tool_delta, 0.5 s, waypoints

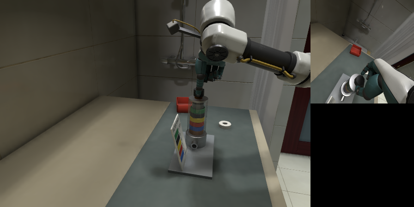R 131 206 641, -11 99 4, 29 0 96, 21, tips 15 22 124, 15 73 125, 6 43 74, -10 40 66, -21 39 59. Base. Camera 410, 0 37 93, 100 1 0

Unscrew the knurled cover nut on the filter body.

R500500503500500503497t500502500i500498500m500499500r500501500l499500501 B500500500
